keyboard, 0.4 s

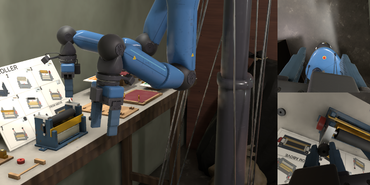R -272 468 1649, -1 100 0, 10 0 -99, 23. L -100 428 1161, -11 99 -9, -61 0 79, 72. Camera 624, 0 27 96, 100 0 0

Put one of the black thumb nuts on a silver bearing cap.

R> a2 f6 s1 x23
